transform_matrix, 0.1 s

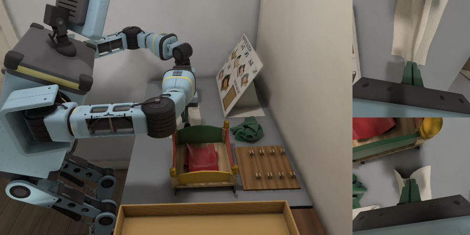R 526 -49 855, -1 -1 -100, -97 22 1, 2. L 575 171 856, -1 0 -100, -98 22 2, 2. Base. Camera 351 -964 1527, 12 81 -58, 98 -20 -7
right matrix: -0.223 -0.975 -0.008 0.526 -0.975 0.223 -0.007 -0.049 0.009 0.006 -1.000 0.855; gripper: 0.002
left matrix: -0.217 -0.976 -0.015 0.575 -0.976 0.217 0.002 0.171 0.001 0.015 -1.000 0.856; gripper: 0.002
base: 0.000 0.000 0.000

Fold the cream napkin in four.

right matrix: -0.223 -0.975 -0.008 0.542 -0.975 0.223 -0.009 -0.053 0.011 0.006 -1.000 0.873
left matrix: -0.217 -0.976 -0.014 0.591 -0.976 0.217 0.004 0.169 -0.001 0.015 -1.000 0.874
